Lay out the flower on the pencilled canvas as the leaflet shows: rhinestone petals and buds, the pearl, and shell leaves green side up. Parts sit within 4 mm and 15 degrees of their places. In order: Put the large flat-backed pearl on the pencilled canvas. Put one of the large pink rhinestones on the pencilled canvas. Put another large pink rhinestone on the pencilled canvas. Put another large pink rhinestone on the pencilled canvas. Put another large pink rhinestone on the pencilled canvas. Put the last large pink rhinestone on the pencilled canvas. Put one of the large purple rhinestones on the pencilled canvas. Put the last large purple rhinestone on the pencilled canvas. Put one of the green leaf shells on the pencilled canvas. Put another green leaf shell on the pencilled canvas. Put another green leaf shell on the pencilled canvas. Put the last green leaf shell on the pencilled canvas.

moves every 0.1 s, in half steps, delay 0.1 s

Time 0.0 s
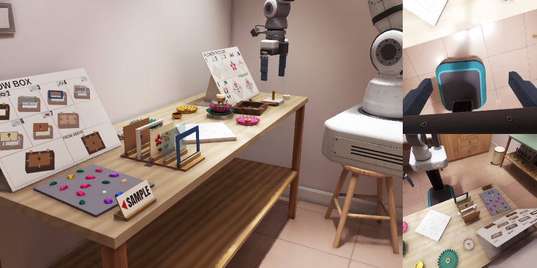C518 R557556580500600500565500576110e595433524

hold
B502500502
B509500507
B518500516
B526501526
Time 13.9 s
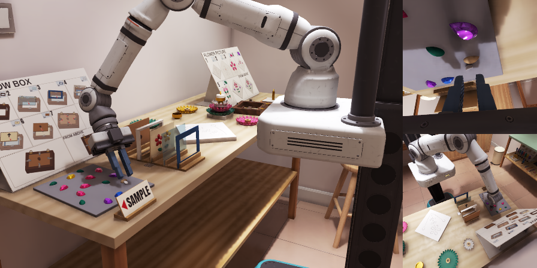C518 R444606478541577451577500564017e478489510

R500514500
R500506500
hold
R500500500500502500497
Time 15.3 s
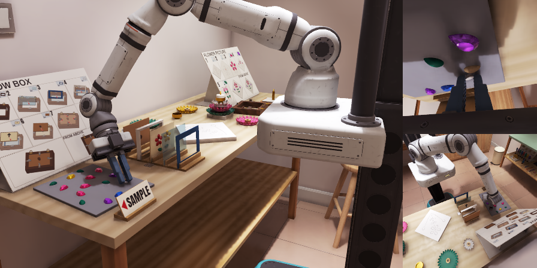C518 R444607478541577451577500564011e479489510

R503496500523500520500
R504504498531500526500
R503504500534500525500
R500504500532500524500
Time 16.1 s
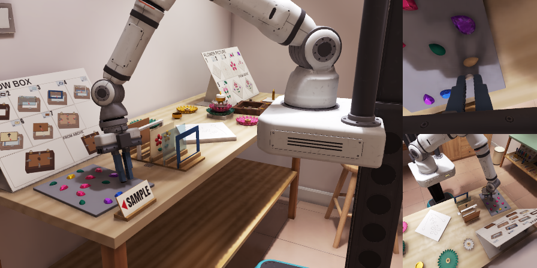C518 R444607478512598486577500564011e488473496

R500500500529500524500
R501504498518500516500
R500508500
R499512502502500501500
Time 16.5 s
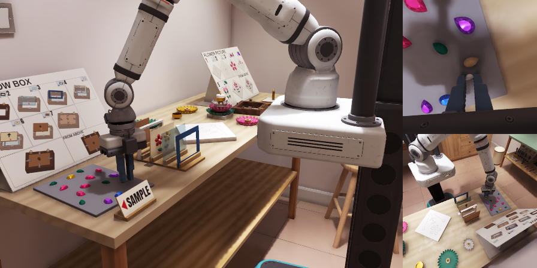C518 R444607478500600500577500564011e491470491

R499512502
R500508500
hold
hold
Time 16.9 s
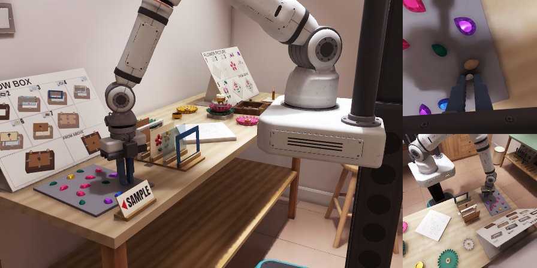C518 R444609478500600500577500564011e491471491

hold
R502500497
R505500494
R506500492
R506500495
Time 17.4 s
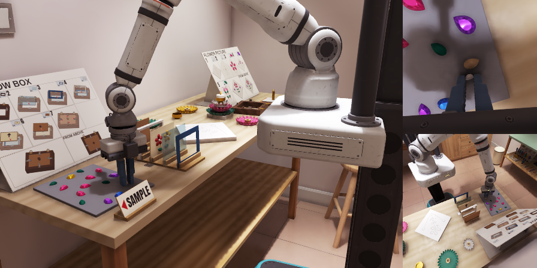C518 R444609477500600500577500564011e491471490

R505500496
R505500494
R505500494
R505502494
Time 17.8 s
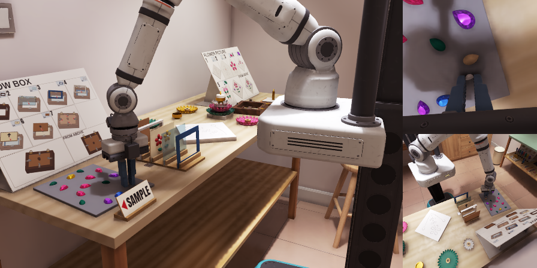C518 R445609476500600500577500564011e491471489

R506502495
R508502493
R508502493
R506500492
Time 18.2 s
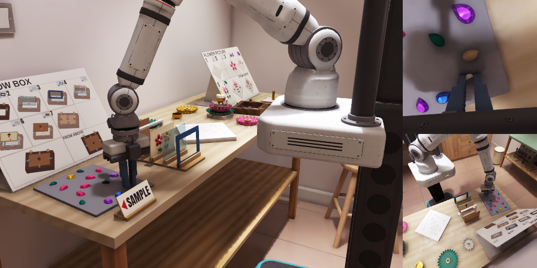C518 R447610475500600500577500564011e491471488

R505500494
R505500494
R505500494
R505500494
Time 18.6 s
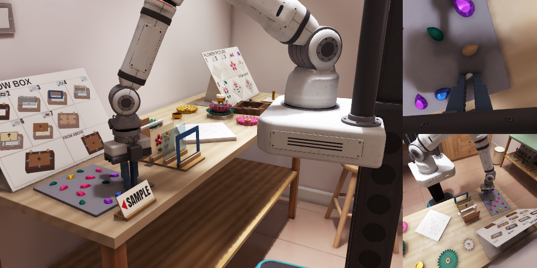C518 R448610473500600500577500564011e492471488

hold
R501500498500500500506
hold
hold
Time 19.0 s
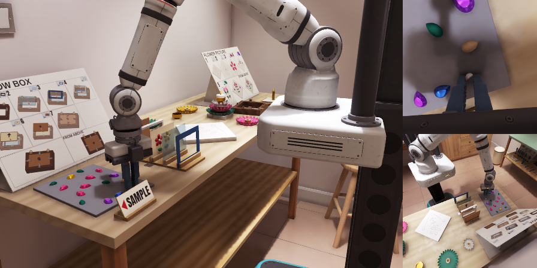C518 R448610473500600500577500564016e492471487

hold
hold
hold
R500492500
R500484500
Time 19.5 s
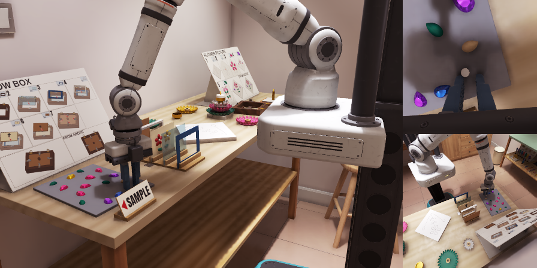C518 R448610473500600500577500564017e492471487

R500474500
R502470501
R502470501
R500472500
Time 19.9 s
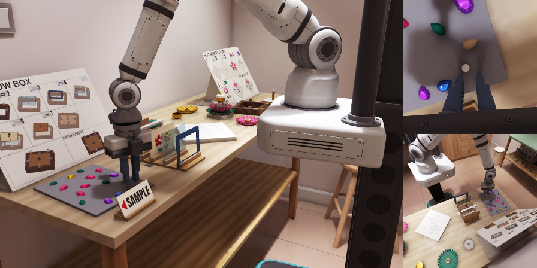C518 R448604473500600500577500564017e495467488

R500482500
hold
hold
hold
R500502500500492500500
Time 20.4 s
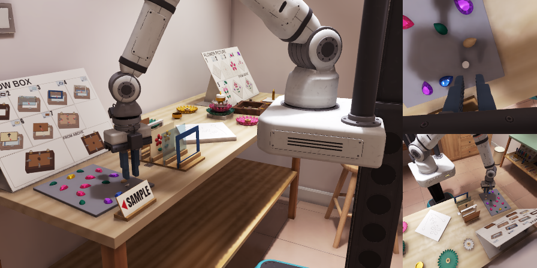C518 R448602473500600500577500564017e496465488

R497502500500484500500
R496502502500474500500
R495502504500470500500
R496504505500466500500
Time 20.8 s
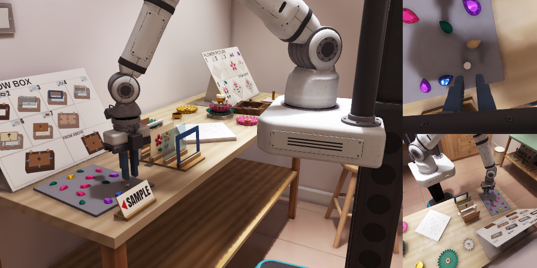C518 R447603473500600500564500577017e495466489

R495506504500466500500
R494506505500466500500
R494506505500466500500
R495506504500464500500
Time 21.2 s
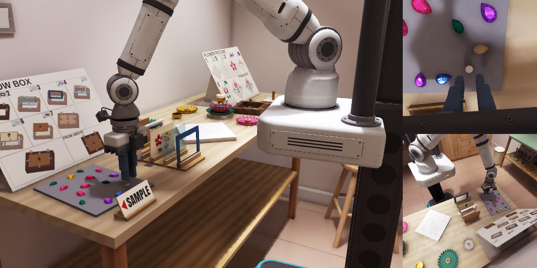C518 R446604474500600500544500590017e494467489

R496504502500466500500
R496502502500472500500
R498502503500478500500
R499502502500486500500
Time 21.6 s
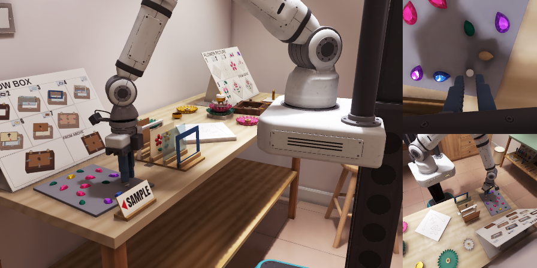C518 R445605475500600500526500597017e493468489

hold
hold
hold
R500508500
R501518498
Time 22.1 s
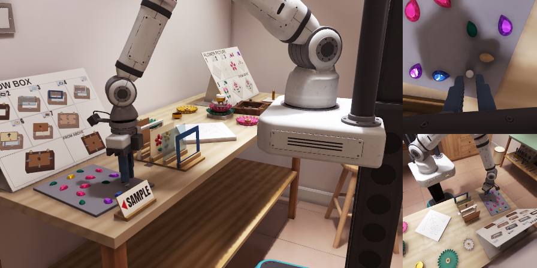C518 R445606475500600500525500597017e493468489

R501522498
R501518498
R500510500
R500506500
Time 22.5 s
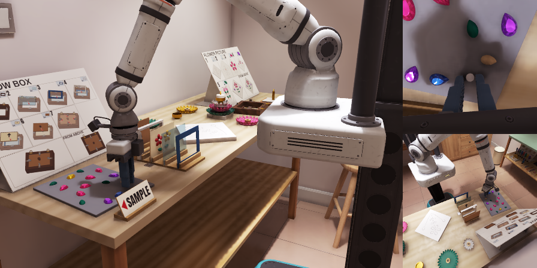C518 R446609474500600500525500597017e492471489

hold
hold
R500498500500500500497
R500498500500500500496
hold
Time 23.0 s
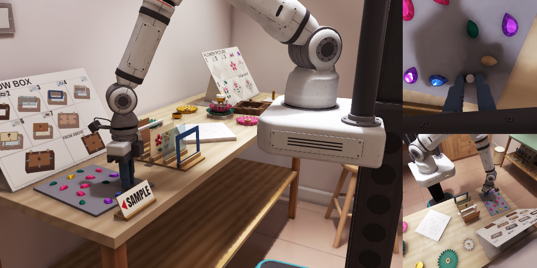C518 R446609474500600500525500597013e492471489

R500500500500500500497
hold
R500500500500500500497
hold
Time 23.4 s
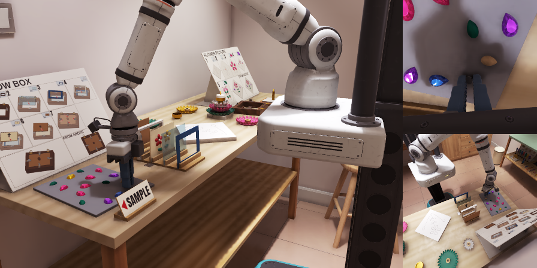C518 R445609474500600500525500597005e492471488

hold
hold
hold
R502502501500500500508
hold
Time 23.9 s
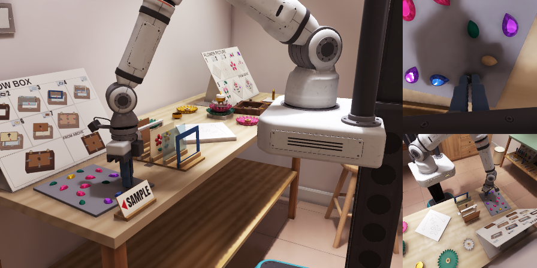C518 R445609474500600500525500597005e492471489

hold
hold
hold
hold
